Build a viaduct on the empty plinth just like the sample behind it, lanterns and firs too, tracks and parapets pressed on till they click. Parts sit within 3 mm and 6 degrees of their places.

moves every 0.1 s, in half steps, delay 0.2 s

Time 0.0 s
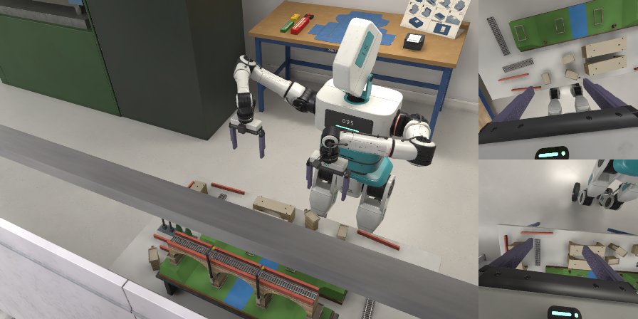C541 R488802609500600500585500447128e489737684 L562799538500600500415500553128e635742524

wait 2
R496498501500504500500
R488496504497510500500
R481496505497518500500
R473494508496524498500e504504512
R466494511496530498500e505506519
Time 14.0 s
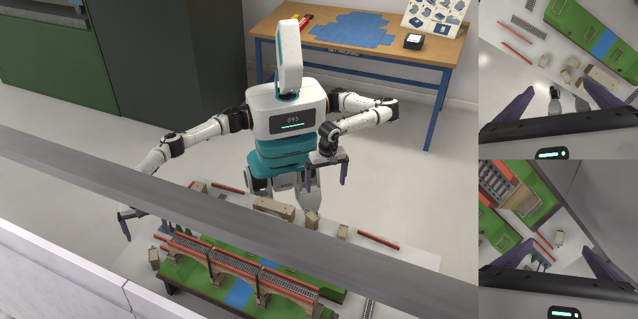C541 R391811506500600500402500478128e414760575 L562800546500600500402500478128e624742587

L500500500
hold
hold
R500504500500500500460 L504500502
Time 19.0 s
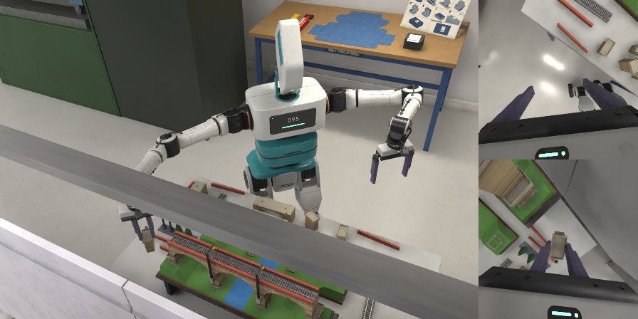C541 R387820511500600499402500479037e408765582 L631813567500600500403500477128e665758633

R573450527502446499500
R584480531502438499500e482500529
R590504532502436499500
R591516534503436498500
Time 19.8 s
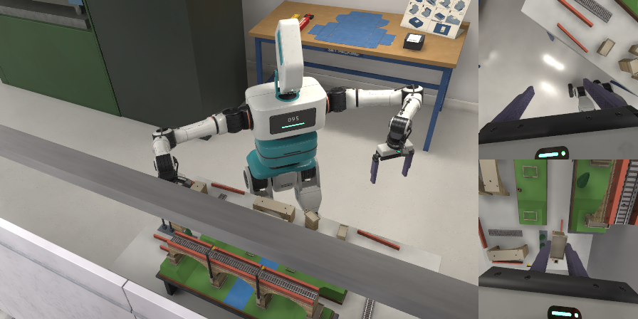C541 R420805522499600499449499414037e404764591 L631813567500600500403500477128e665758633

R595522513503434498500
R595522506503434498500
R594522501500436497500e520494467
R595522496500436497500e525492461
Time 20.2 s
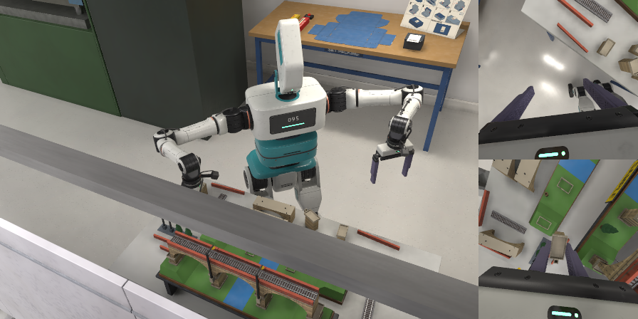C541 R438810526499600500490500400037e405765589 L631813567500600500403500477128e665758633

R594520491500436500500e534492452
R594522489500436500500
R593524487500436497500
R588532486500440497500
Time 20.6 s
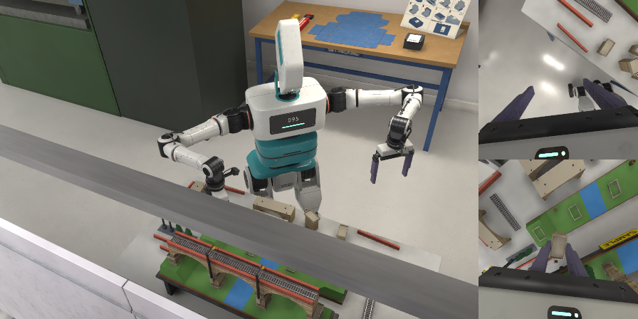C541 R461815524499600500545500411037e410763580 L631813567500600500403500477128e665758633

R579544488500446500500
R567556492500456500500
R552564493499466498500
R534566495499476498500
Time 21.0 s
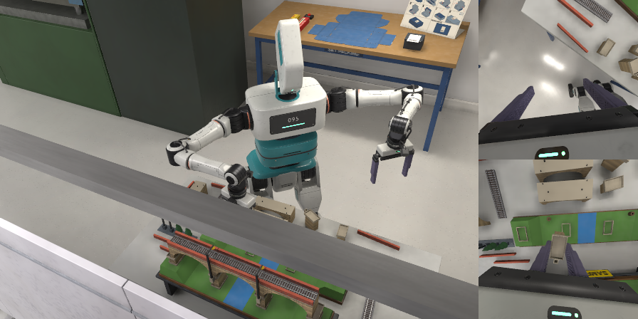C541 R480823522499600501579501438037e420764568 L631813567500600500403500477128e665758633

R518564497499486498500
R509550498499494498500
R503534500500498500500e503506498
R501516502
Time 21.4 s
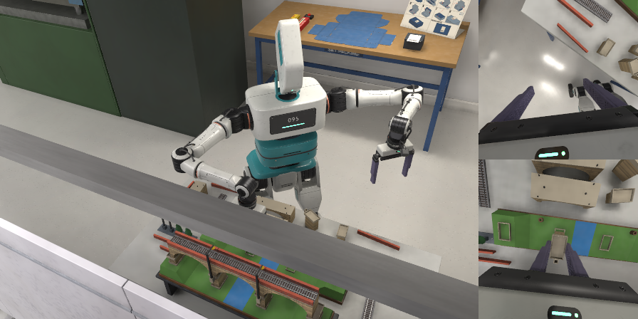C541 R486838521500600501588500452037e425769564 L631813567500600500403500477128e665758633

R500504500
R500500500
hold
hold
R500504500499500498500
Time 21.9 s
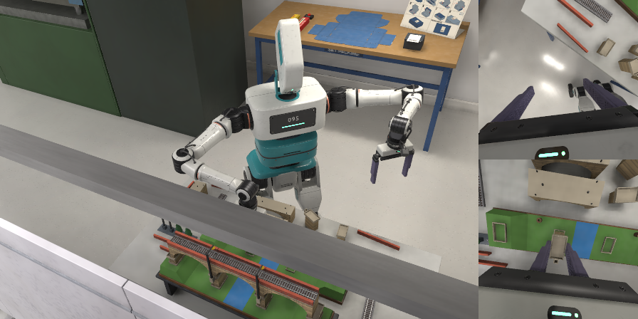C541 R487841521500600500588500452037e426770564 L631813567500600500403500477128e665758633

R500508500
R500510500
R500512500
R500514500
R500514500
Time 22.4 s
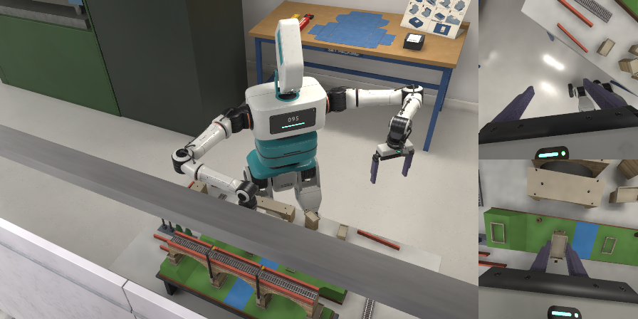C541 R487842521501600500588499452037e425771564 L631813567500600500403500477128e665758633

hold
hold
R500502500500500500512
hold
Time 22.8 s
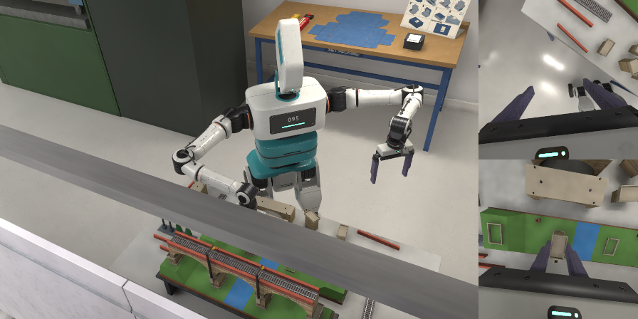C541 R487845521500600500588500452037e425772564 L631813567500600500403500477128e665758633

hold
hold
hold
hold
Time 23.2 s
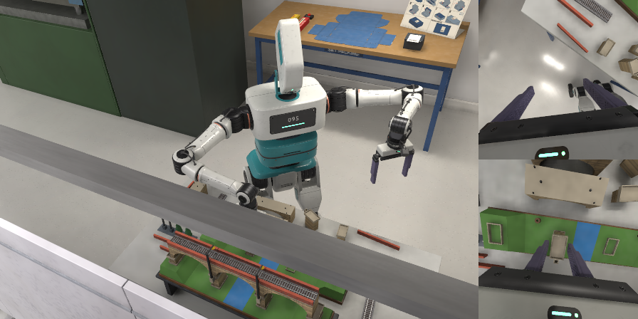C541 R487845521500600500588500452049e425772564 L631813567500600500403500477128e665758633

R501478502
R507458502500506500500
R528454514500526500500
R552464526500546500500
R563478530500556500500
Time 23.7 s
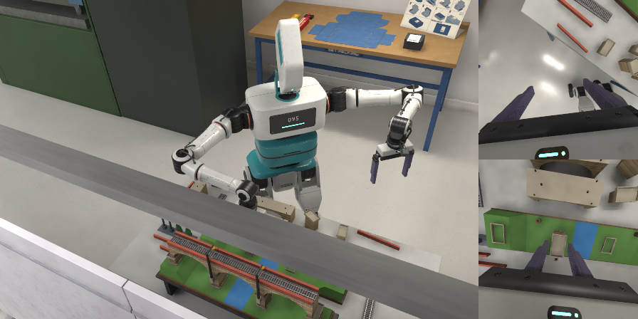C541 R487841521500600500587499450049e425771564 L631813567500600500403500477128e665758633

R567490532500560500500e537490477 Le500502500
R568500534502562499500
R568504534502562499500
R567506532500562500500
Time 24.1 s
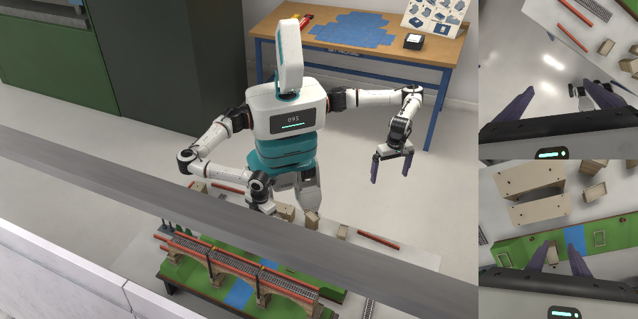C541 R500835527500600499561499421049e432768559 L631813567500600500403500477128e665758633

R567506532500564500500
R565508533502564499500
R565508533502562499500
R567506532500562500500
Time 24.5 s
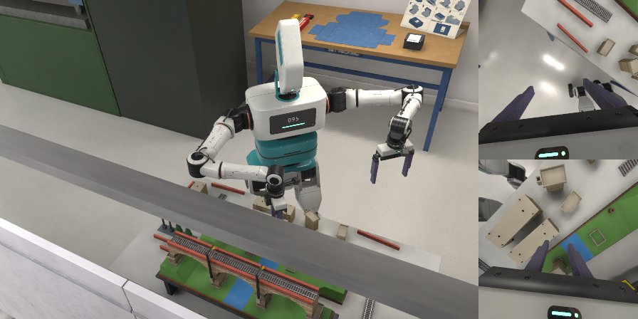C541 R515836534500600499517500402049e443769554 L631813567500600500403500477128e665758633

R567506532499562498500
R565508533499560498500
R564508532500560500500e562496488
R563508530500558500500e560498492
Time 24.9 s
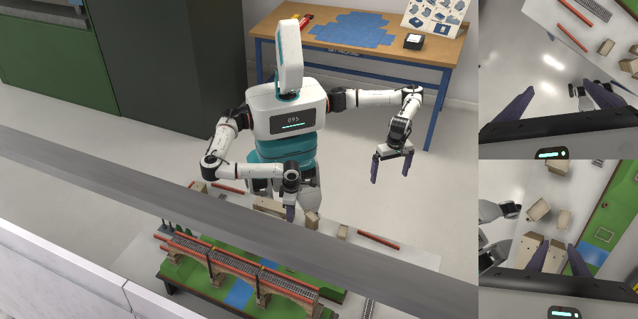C541 R530838542500600500470500404049e455770550 L631813567500600500403500477128e665758633

R562508528499554498500
R552510526499548498500
R543512520500540500500
R532514516502530499500
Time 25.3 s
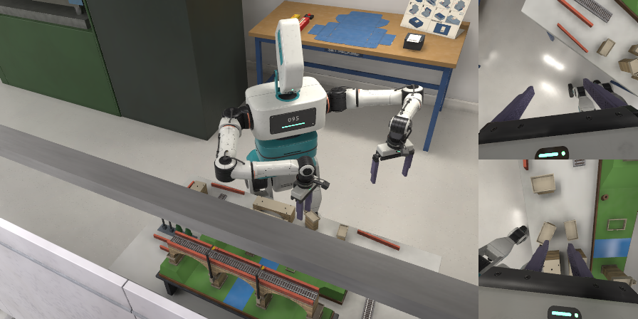C541 R542839548499600500436499423049e469770548 L631813567500600500403500477128e665758633

R521514511500520497500
R509508506499510498500
hold
hold
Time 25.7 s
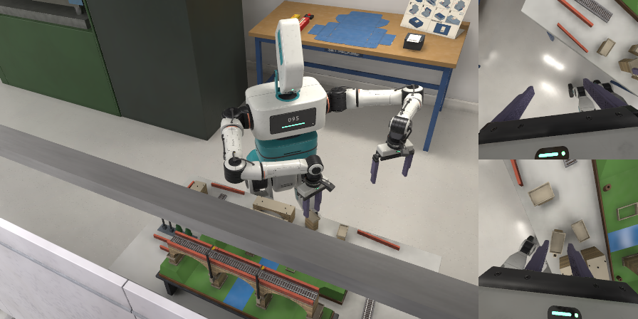C541 R551842552500600500418500443049e476772548 L631813567500600500403500477128e665758633

hold
hold
R499516498
R502530499
R500530500
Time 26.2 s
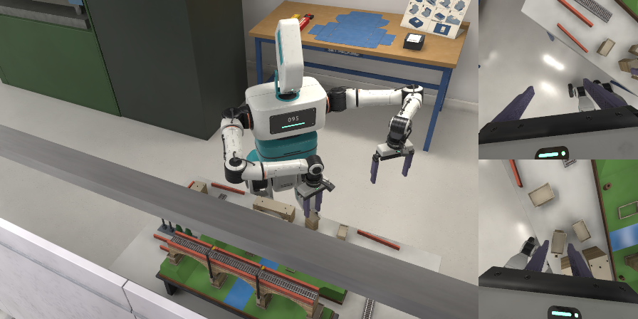C541 R552843552500600500416500445049e477772548 L631813567500600500403500477128e665758633

R500522500
R500512500
hold
hold
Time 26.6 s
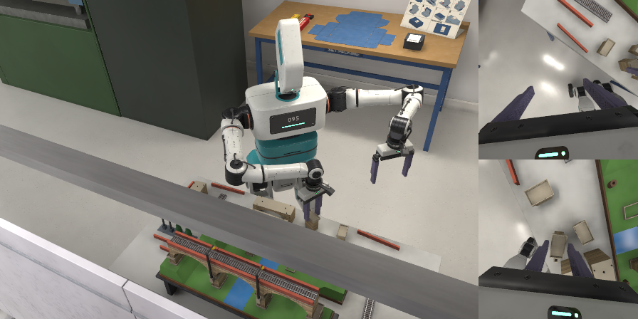C541 R552848552500600500416500445049e477775548 L631813567500600500403500477128e665758633

hold
R500500500500500500482
hold
hold
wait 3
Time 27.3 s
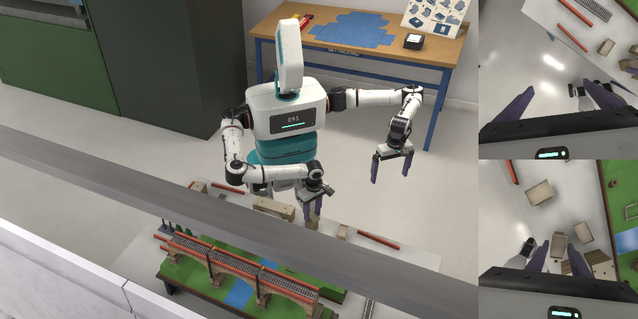C541 R552849552500600499416500445045e477775548 L631813567500600500403500477128e665758633

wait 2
R500468500
R499436498500496500500
R493414488500486500500
R487408477501474502500
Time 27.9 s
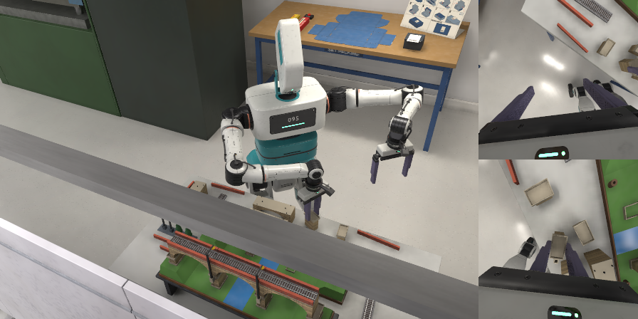C541 R552847552500600500416500445037e477774548 L631813567500600500403500477128e665758633

R481426459501456502500
R476454448500442500500
R474478442500436500500
R472494441500436500500
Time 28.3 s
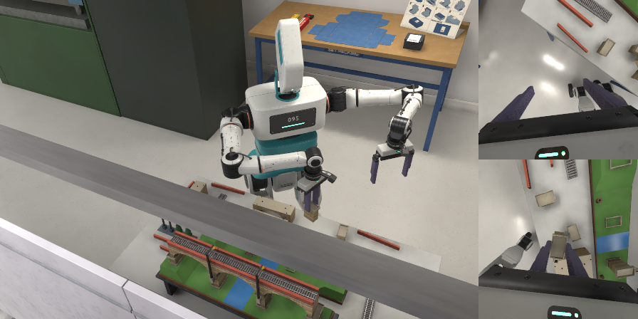C541 R549829547500600500430500429037e474765548 L631813567500600500403500477128e665758633

R472508441500434500500
R472516441500434500500
R472518441499434498500
R472518443499434498500
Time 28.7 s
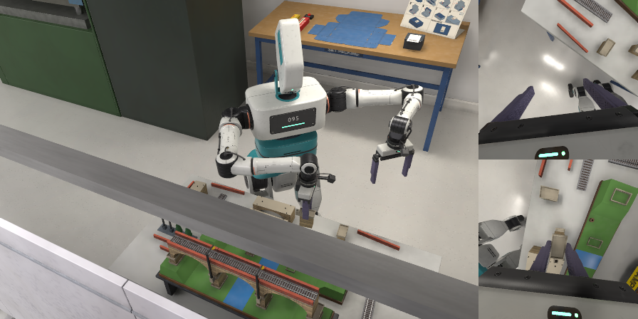C541 R543826534500600500472500404037e469765548 L631813567500600500403500477128e665758633

R472518443500436500500
R474518442498436501500
R474520442497436500500
R473520445499436498500
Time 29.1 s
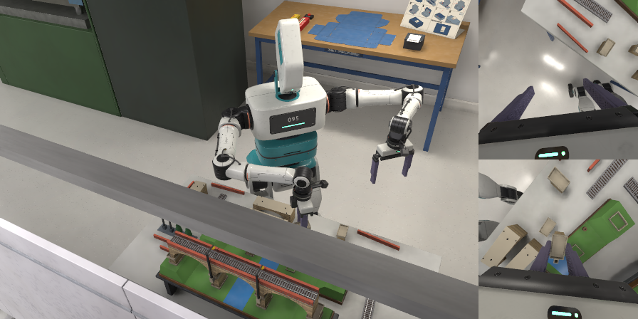C541 R538830523501600501515501401037e467767548 L631813567500600500403500477128e665758633

R474518447500438500500
R477518450498442501500
R481520455497448500500
R483520461499456498500
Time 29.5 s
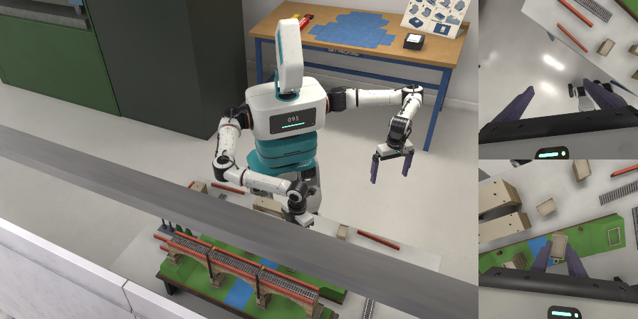C541 R531835509501600501564500423037e467769548 L631813567500600500403500477128e665758633

R485518471500468500500
R491516482498478501500
R496510491
hold
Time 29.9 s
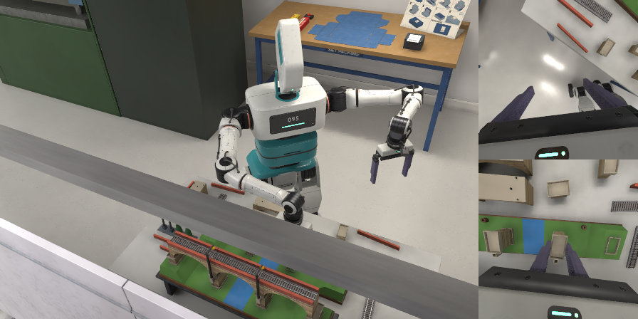C541 R527839500501600501585500448037e469771548 L631813567500600500403500477128e665758633

R500500500500500500500
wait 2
R501504502
R501508502
R500512500
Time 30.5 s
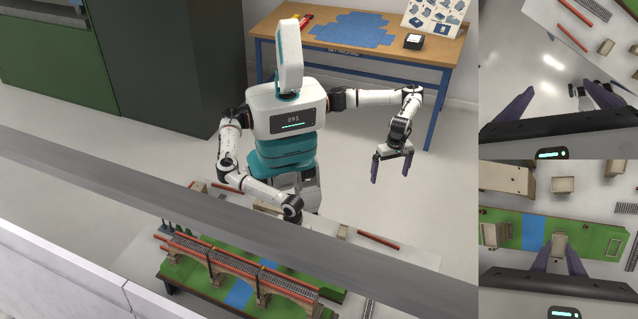C541 R526841499500600500588500452037e469772548 L631813567500600500403500477128e665758633

R500512500
R500514500
R500514500
hold
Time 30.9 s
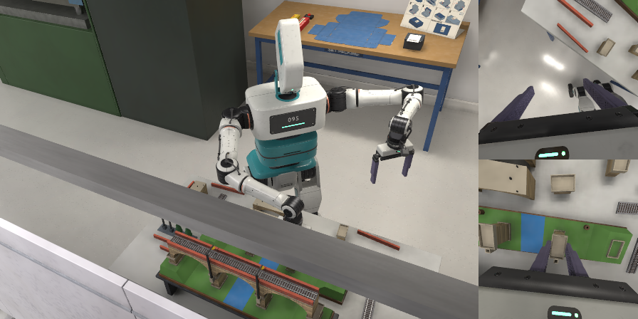C541 R526843499500600500588500452037e469773548 L631813567500600500403500477128e665758633

hold
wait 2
R500502500502498499513
hold
R500502500500500500500
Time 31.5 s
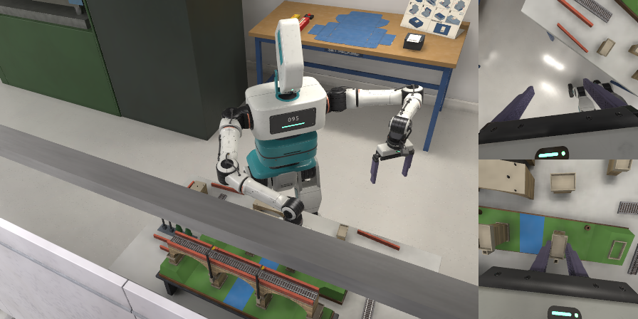C541 R526845499500600500588500452037e469774548 L631813567500600500403500477128e665758633

hold
hold
hold
R500478500500500500518
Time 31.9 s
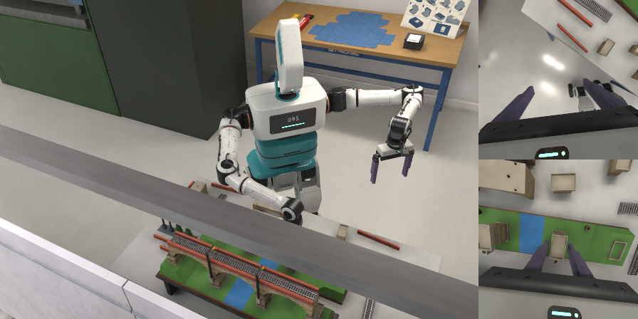C541 R526845499501600501588500452050e469774548 L631813567500600500403500477128e665758633

R501454504500502500500
R503438520500512500500
R506434541500524500500
R508450567501538502500
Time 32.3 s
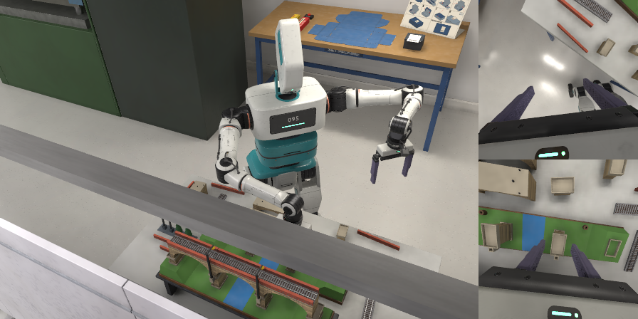C541 R527838500501600500587500451068e469772548 L631813567500600500403500477128e665758633

R511472587501550502500
R510494596503556500500
R507504598502558499500
R501512600502558499500e469502506
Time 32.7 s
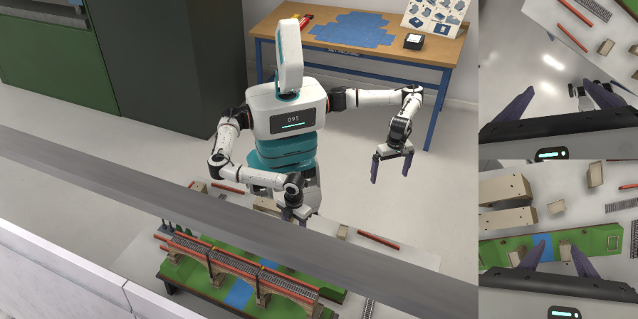C541 R529829516500600500567500426068e462767548 L631813567500600500403500477128e665758633

R493512600503560500500e472500506
R482512599503560500500e466504508
R471512595503560500500e460504510
R462512592503560500500
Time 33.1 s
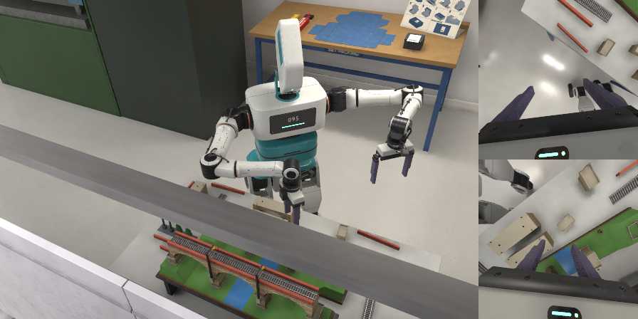C541 R528831538500600499528499404068e455767550 L631813567500600500403500477128e665758633

R457514588503558500500
R456518584501554502500
R457522575501550502500
R464530562503540500500
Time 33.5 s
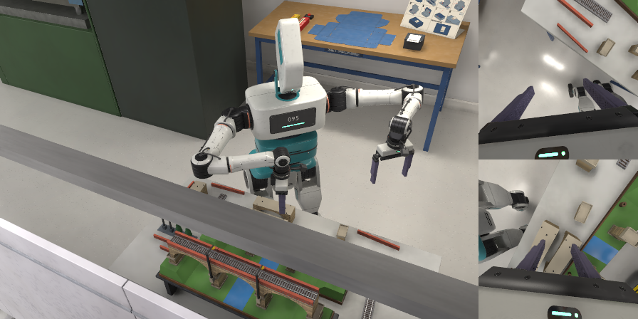C541 R520834557501600499484499401068e445768553 L631813567500600500403500477128e665758633

R472536546503530500500
R483534528503518500500
R494528512501508502500
R498516504
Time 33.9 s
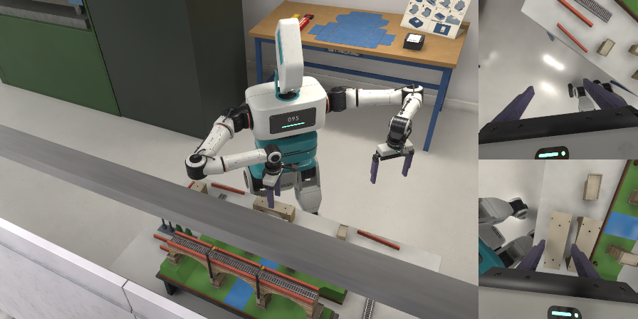C541 R513839569500600499459499409068e439772556 L631813567500600500403500477128e665758633

hold
hold
R500520500
R502536499
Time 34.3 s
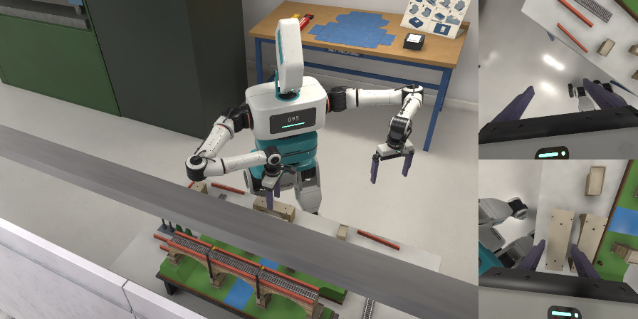C541 R512843571500600500456500410068e439774556 L631813567500600500403500477128e665758633

R501536502e497514500
R501526502499500498500e500504500
R500514500e498504501
hold
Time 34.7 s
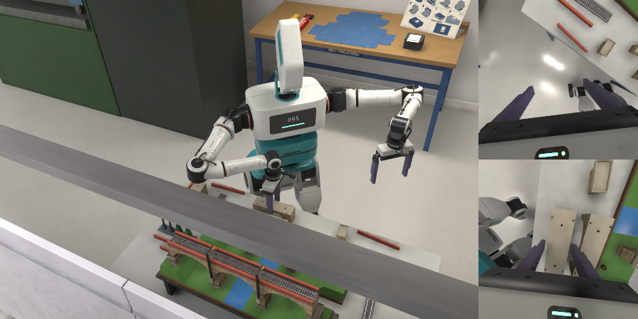C541 R512850571500600500456500410068e439777556 L631813567500600500403500477128e665758633

hold
hold
R500500500500500500480
hold
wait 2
